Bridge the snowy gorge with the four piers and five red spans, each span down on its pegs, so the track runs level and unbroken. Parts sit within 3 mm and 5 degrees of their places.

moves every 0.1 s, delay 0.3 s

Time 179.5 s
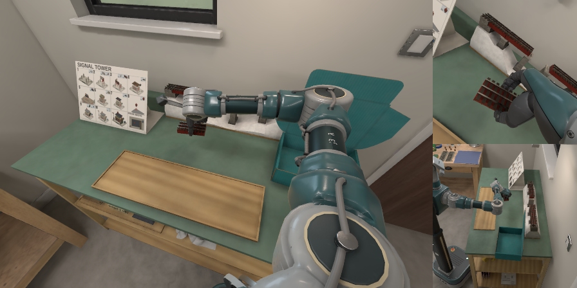C546 R477615384483598504511498599044t515518624i524578625m507576625r490543556l478542551e563561335 E458546

R525482544501505500500
R525484543501505500500
R526487542502505499500
R528489543502505499500
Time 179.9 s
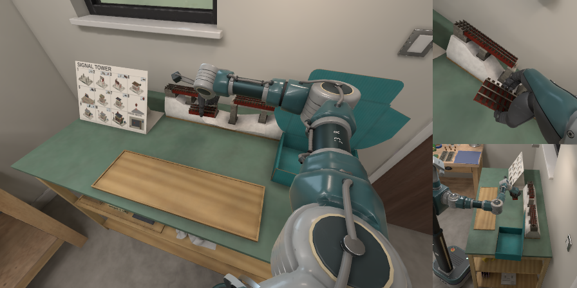C546 R487607404483598506519497598044t515518624i524578625m507576625r490543556l478542551e564558334 E458546

R529491542501505500500
R528495540501504500500
R526501537501504500500
R519508526501503500500
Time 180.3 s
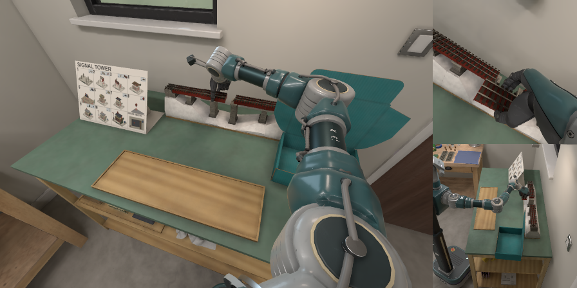C546 R499602423485598508526496597044t515518624i524578625m507576625r490543556l478542551e561557335 E458546

R511512514
R504509505501501500500
hold
hold
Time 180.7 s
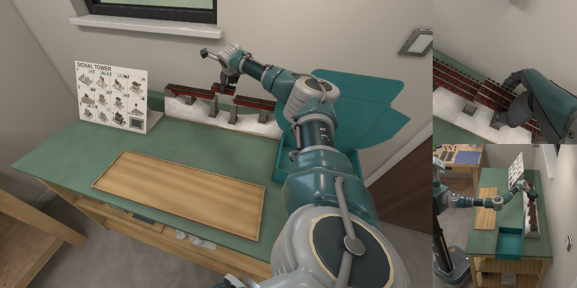C546 R509604438485598509530496595044t515518624i524578625m507576625r490543556l478542551e555558338 E458546

Rt502519496i500490499m499488497
R501499498
hold
R500500498500500498500
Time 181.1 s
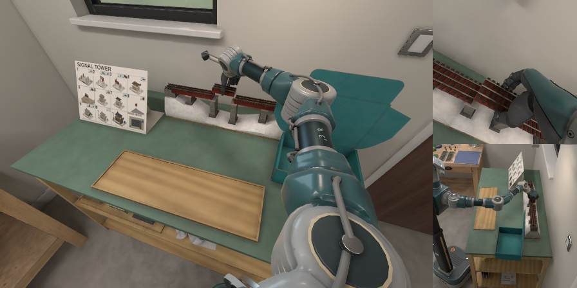C546 R509605439485598510531495595044t515518624i524578625m507576625r490543556l478542551e554559338 E458546

R499501499499500494500e487495505
R499501499498500491500
R499500499497501491500
R500503499497501493500
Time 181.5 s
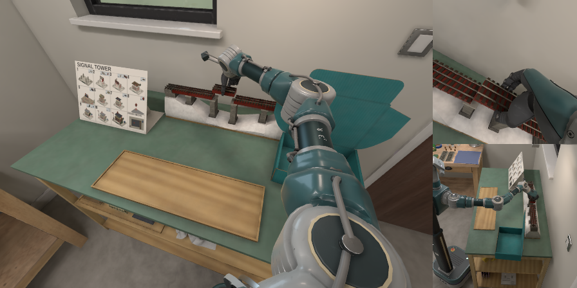C546 R510606439487599509531495595044t516518624i524578625m506576625r490543556l478542551e553559338 E458546

R500504499
R501505498500500499500
R500504497
R498502498
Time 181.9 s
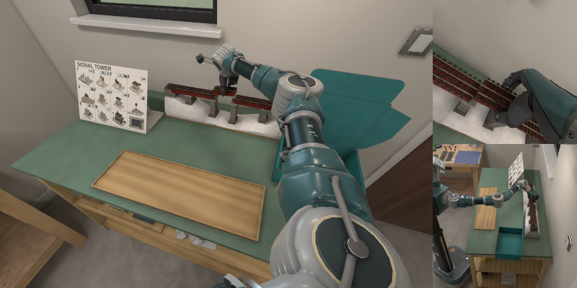C546 R510607439499600506531495595044t516518624i524578625m506576625r490543556l478542551e547557340 E458546

R497500499501500501500
R498501498502500505500
R501503497503500507500
R503504497502500506500
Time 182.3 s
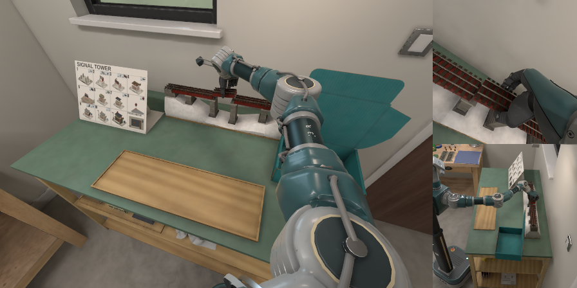C546 R510609440499600506531495595044t516518624i524578625m506576625r490543556l478542551e546557340 E458546

R502504497501500504500
R501504498
R500504498
R500505498
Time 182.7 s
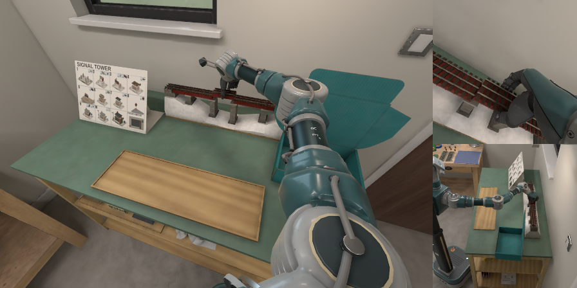C546 R510611439491599508531495595044t516518624i524578625m506576625r490543556l478542551e550559339 E458546

R500505498
R500504498
R500504498
R500504498
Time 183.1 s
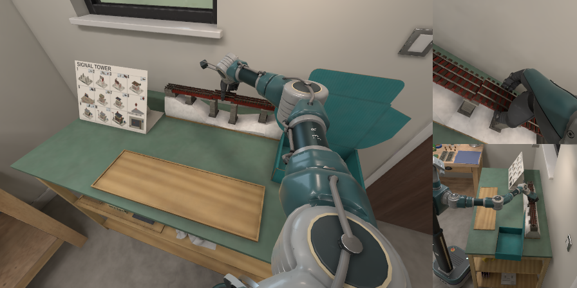C546 R510613439490599509531495595044t516518624i524578625m506576625r490543556l478542551e551560339 E458546

hold
hold
Rt500513498i500494500m499493499
Rt500503500i500499500m500498500
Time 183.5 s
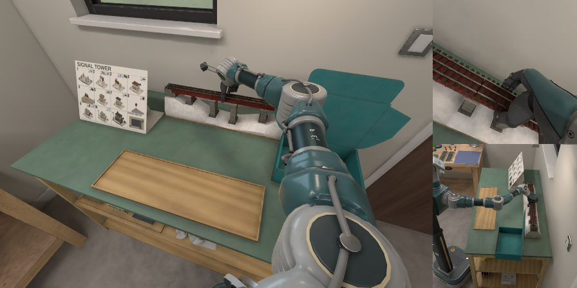C546 R510615440490599509531495595044t516518624i524578625m506576625r490543556l478542551e550561339 E458546

Rt500499500i500501500m500501500
Rt500499500i500501500m500501500
Rt500499500i500502500m500502500
Rt500498500i500503500m500502500
Rt500493500i500507500m500507500r500499502l500499501
Rt500489500i500509500m500511500r500496504l501498505
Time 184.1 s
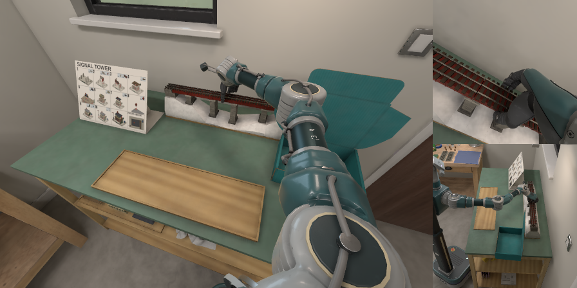C546 R510616440490599509531495595048t516516624i524579625m506578625r490543556l478542551e550561339 E458546

Ri499506500r500499505l500499504
Rr500499503l501498504
Rr499501504l501499504
Rl501499504
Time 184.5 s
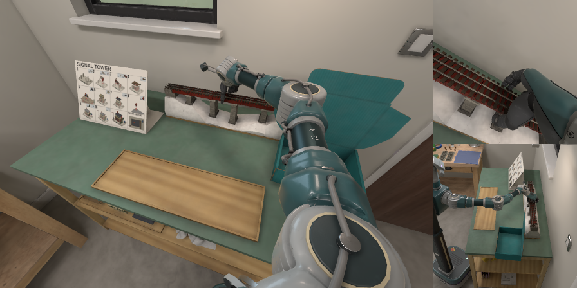C546 R510616440490599509531495595065t516507624i524588626m506587626r490540559l478540554e550561339 E458546

Rt499500500r500501503l500500503
Rr500500502
hold
Rr500499501
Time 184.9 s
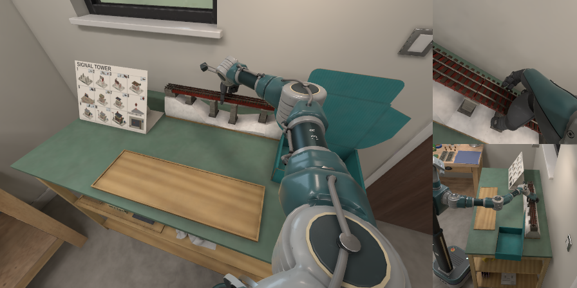C546 R510615440490599509531495595070t516504624i523589625m506590625r490541564l479539559e550561339 E458546

hold
Rr500499501
hold
R500499497
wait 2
R500498497
hold
Rt500502500i500499500m500499500
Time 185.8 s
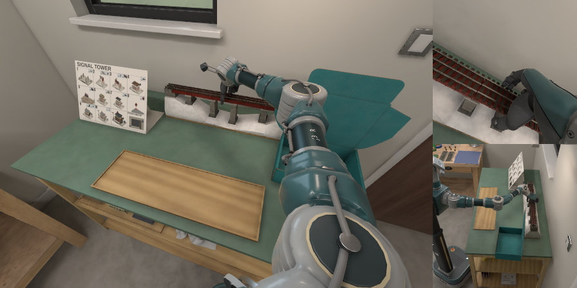C546 R510615439490599509531495595070t515504624i523589625m506590625r490540566l478539560e551561339 E458546

R500490498t500503500
R500478498t501509500i500496500m500496499r500500499l500500499
R505470488500496499500t500501500i500498500m500497500r500501500l501500500
R513469475499491498500t500499500r500501500
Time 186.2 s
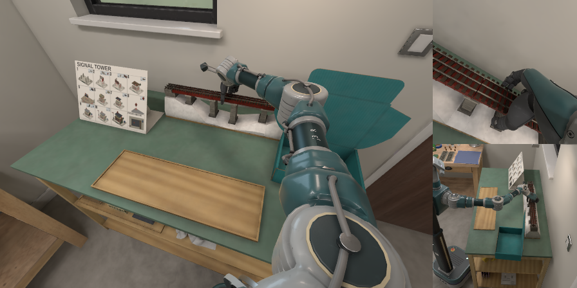C546 R510615439490599509531495595069t515505624i523588625m506589625r490540566l478539560e551561339 E458546

R520473467499487496500r500500501
R521479463499484495500
R520484462499482494500
R520487462498481494500
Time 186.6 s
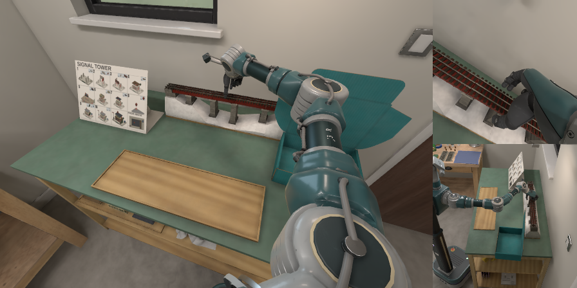C546 R514603433491599507523495597063t515508624i523586625m506586625r490541566l479539559e559557336 E458546

R520489461499481494500
R520492461500481494500
R520497461500481494500
R520502462500481494500
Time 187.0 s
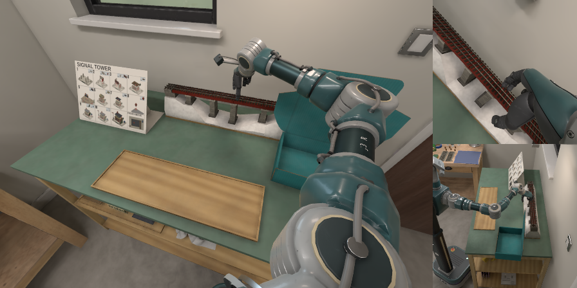C546 R523597417498600504496495600064t515507624i523586625m506586625r490540566l479539560e576556327 E458546

R519507463500482494500
R517512464501482494500
R517517466501481495500
R518520468502481495500e521500470
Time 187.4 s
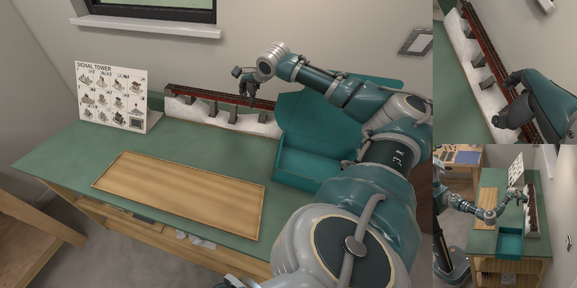C546 R532596401506600506468496595064t515507624i523586625m506586625r490540566l479539560e591555315 E458546

R520520471502482495500e519501469
R523520473503482495500e516500470
R527518475503482495500
R530516478503482495500
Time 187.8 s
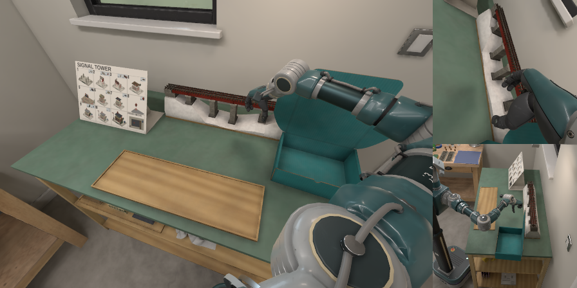C546 R540604388512599511443497582064t515507624i523586625m506586625r490540566l479539560e601554301 E458546

R532514481504481496500
R534514484504481496500
R533515486505482496500
R529518488505483497500e505518479
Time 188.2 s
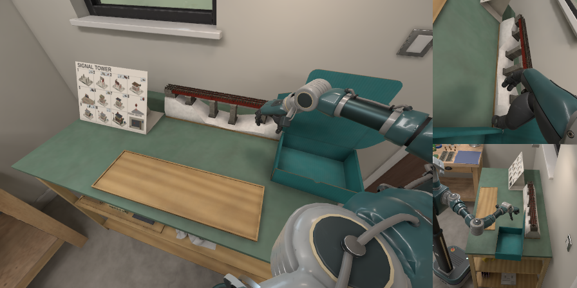C546 R552612378515597520423499564064t515507624i523586625m506586625r490540566l479539560e607554288 E458546

R522519490504486497500
R513519494502491498500
R506513497
hold
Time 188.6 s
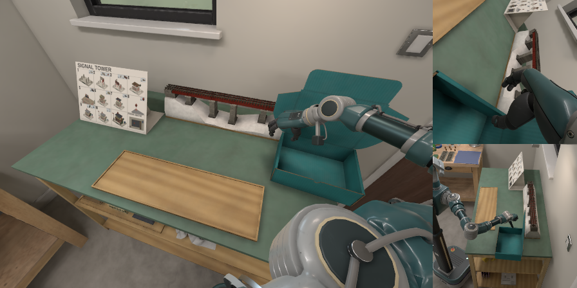C546 R566619373513595530409499542064t515507624i523586625m506586625r490540566l479539560e611558276 E458546

R499500499500499499500
hold
R499499500500500500500
R499500500t500501500i500499500m500499500
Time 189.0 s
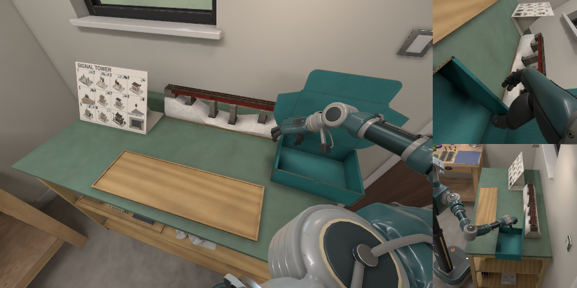C546 R569624372512594532407500537064t515507624i523586625m506586625r490540566l479539560e611561274 E458546

R498501500t500505500i500495500m500495500
R498503501
R498504502t500505500i500495500m500495500
R498505502t500504500i500495500m500495500
R498505501t500504500i500495500m500495500
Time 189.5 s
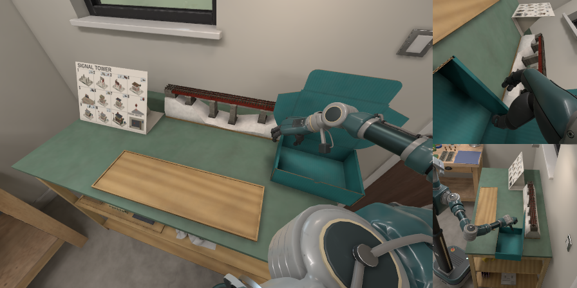C546 R568624372512594532407500536060t515509624i523584625m506584625r490540566l479539560e611561275 E458546

R498505500t500504500i500495500m500495500
R498505500t500504500i500495500m500495500
R498505501t500504500i500495500m500495500
R498505501t500504500i500495500m500495500
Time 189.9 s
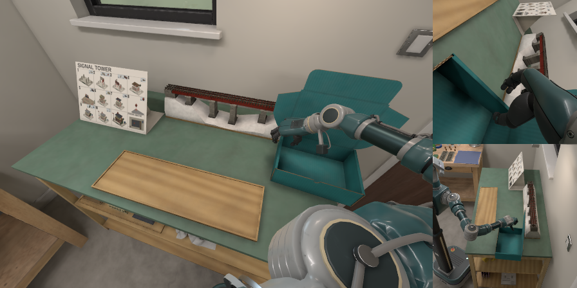C546 R568626373512594532407500536048t515515624i523578626m506577625r490540566l479539560e611562276 E458546

R498505501t500504500i500495500m500495500
R498505500t500504500i500495500m500495500
R499505500t500504500i500495500m500495500
R499505500t500505500i500494500m500495500
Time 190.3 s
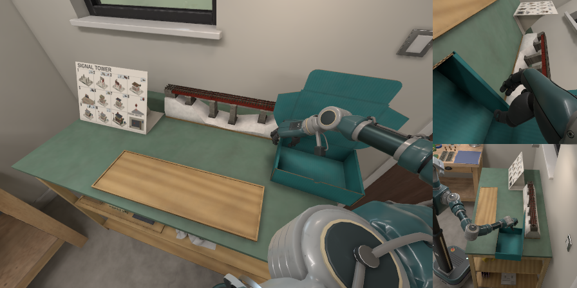C546 R568629374512594532407500536037t515519624i523571626m506571625r490540566l479539560e610562277 E458546

R499505500t500505500i500494500m500495500
R499505500t499505500i500494500m500495500
R499505499t499505500i500494500m500495500
R499505499t500505500i500500499m500494500
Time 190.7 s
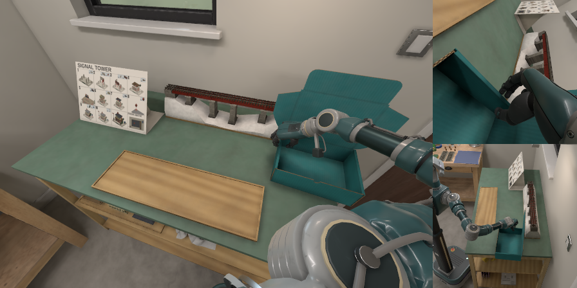C546 R568631374512594532407500536025t516524624i523564626m506565626r490540566l479539560e610562278 E458546

R499505499500501500500t500505500m500494500
R499505499t500505500i500502500m500499500
R499504499t500505500
R499502500t500502499m500497499
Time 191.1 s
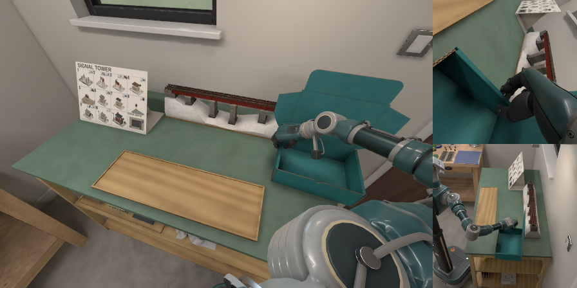C546 R567634374512594532407500536013t515531625i524559626m506558626r490540566l479539560e610563279 E458546

Rt501505498i500498499m500494498r500500498l500500499
Rt501509497i499496499m500492497r500500497l500500497
Rt501511497i499496499r500500497
Rm499492497r500500497l501500497
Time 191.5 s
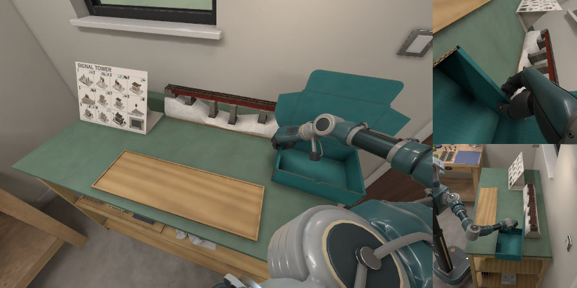C546 R567636374512594532407500537009t515535625i524561626m506557626r490540566l479539560e610563279 E458546

Ri500498499r500500497
R498500500m499491496r500500497l501501498
Rr500500497l500500498
hold
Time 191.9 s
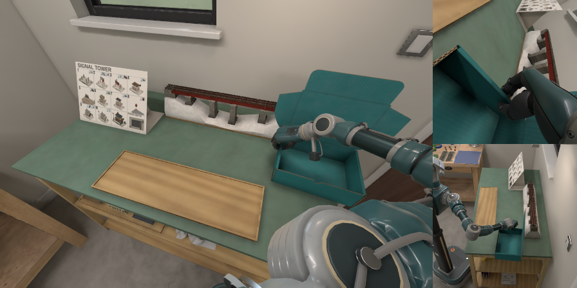C546 R567636374512594532407500537006t515536624i523557625m507556626r490540563l479539556e610563279 E458546

Rt501511497r500501497l500500498
hold
R498500500
R493500501r499501499l500501499
R487500502500499500500
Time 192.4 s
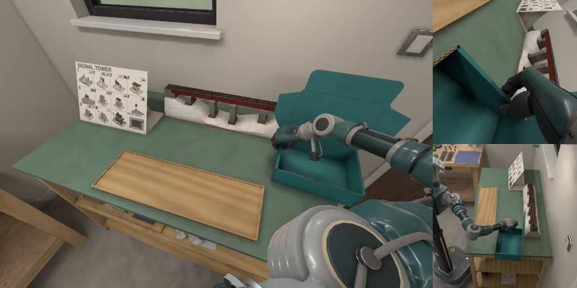C546 R567636375512594532407500537006t515535624i523557624m506555626r490540558l479539553e610563280 E458546

R478500504
R469499506500499500500m499493497r500501499l500501499
R461499508
R457499510500499500500
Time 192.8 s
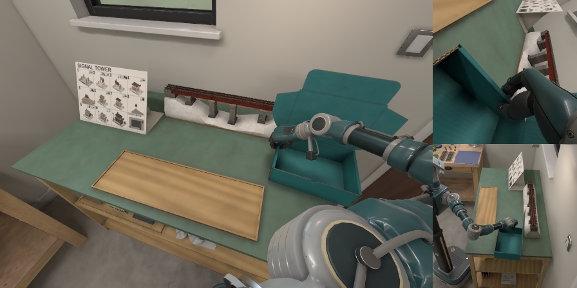C546 R564636376512594532407500536006t515535624i523557624m506555626r490541557l478540552e609563281 E458546

R455499510500498500500
R455499510500498500500e484499532
R456499510501498500500e483500531
R456498510501498500500e481499531
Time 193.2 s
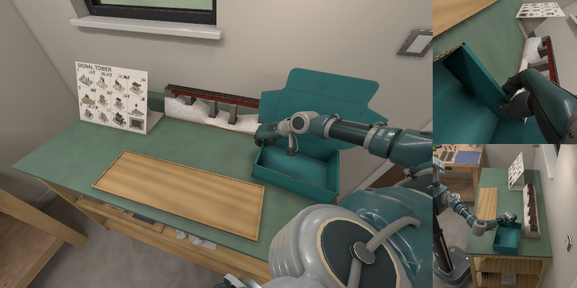C546 R548636379511594532406500535006t515536624i523557624m506555626r490542556l478541551e606559291 E458546

R455498509
R455498510500499500500
R456499510500498500500
R456499509
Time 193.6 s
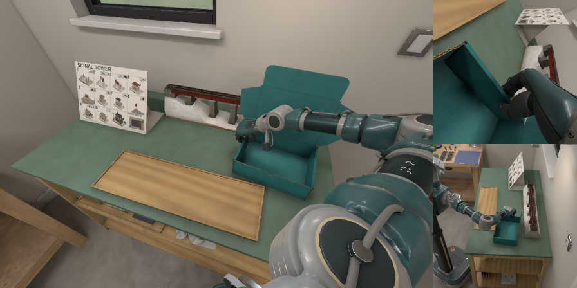C546 R528635384511594532405500532006t516536624i523558624m506555626r490542556l478541551e599558305 E458546

R456498509
R456498509
R457499509
R457499509e466498525
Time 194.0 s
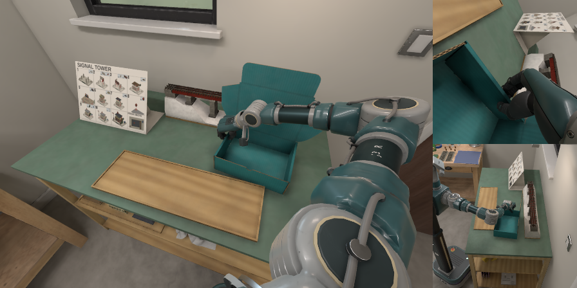C546 R509635389510594532405500530006t516536624i523558624m506555626r490542556l478541551e588557318 E458546

R456499509e464496523
R456498510
R457499509
R457499508
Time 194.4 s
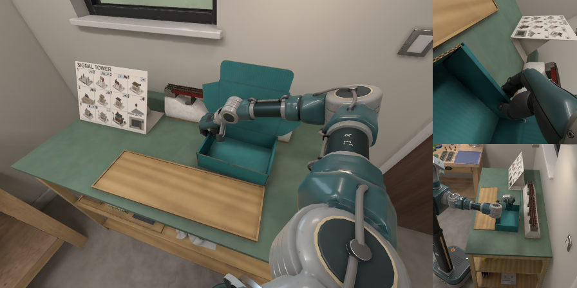C546 R491635394510594532405500530006t515536624i523557624m506555626r490542556l478541551e574557329 E458546

R461499508
R466499507
R475500504
R482499502
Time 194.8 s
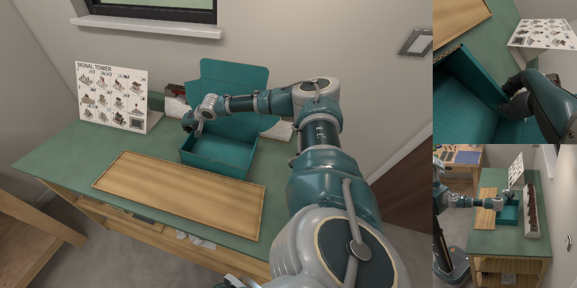C546 R472635398510594532405500530006t515536624i523557624m506555626r490542556l478541551e558557337 E458546

R490499501
hold
hold
hold
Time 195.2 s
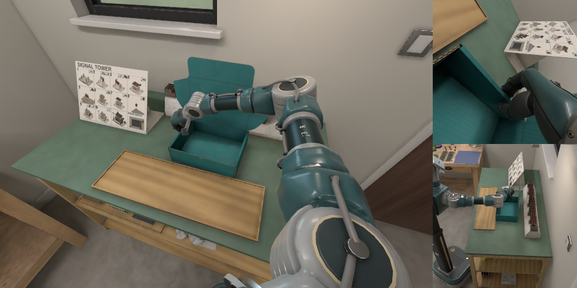C546 R462636401510594532405500530006t515536624i523557624m506555626r490542556l478541551e547558340 E458546

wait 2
R501499497
hold
R501499497
Rt500510497m500492496r500501499l500501500
hold
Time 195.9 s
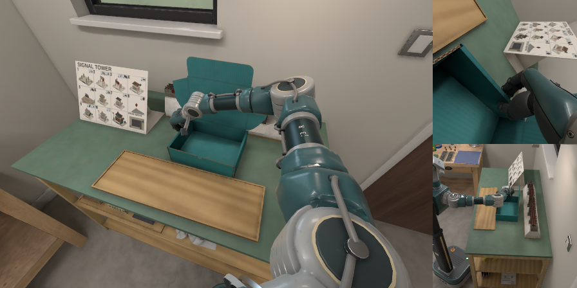C546 R462636401510594533405500530006t515536624i523557624m506555626r490542556l478541551e546558340 E458546

Rt500509497m500493497r500501500
Rt500504499i500499500m500497499r500500501
Rt500499500i500501500m499500500r500499500l500499500
Rt500499500i500501500m499501500
Rt500498500i500502500m500502500
Rt500498500i500503500m500502500
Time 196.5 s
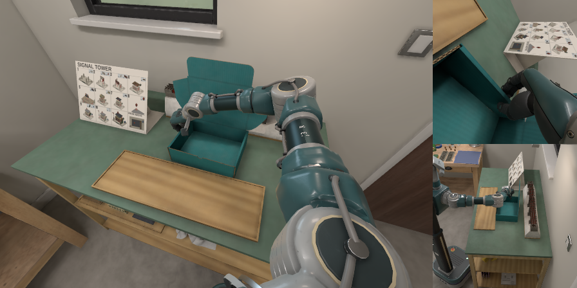C546 R462635401510594533405500530007t515535625i523557624m506556626r490543556l478542551e547558340 E458546

Rt500496499i500505500m500505499r500500501
Rt500492500i500510501m500511499r500500503l501500501
Rr500499503l501498505
Ri500504501m501506500r500499506l501499504
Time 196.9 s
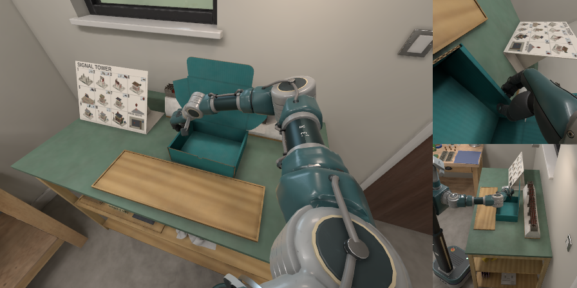C546 R462636401510594533405500530012t515532625i523560624m506558626r490542556l477541551e547558340 E458546

Rl501498504
Rl501498503
Rr500500502l501499503
Rr500500502
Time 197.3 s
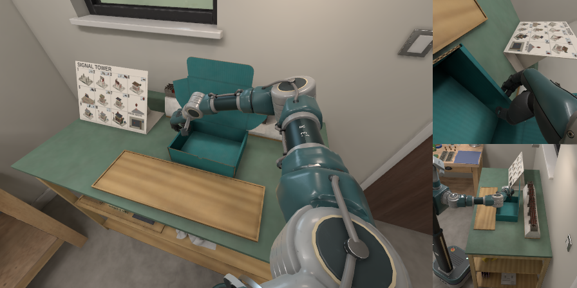C546 R462636401510594533405500530028t515525625i523569626m506569626r490541561l478540555e547558340 E458546

Rr500500502
Rr500500502l500501501
hold
R500498498t500499500i501501500m500501500
R500490498t500494500i501507500m500506500
R500478497t500488500i500512500m500512500e504490500
R499465495t500486500i500514500m500514500e505486499
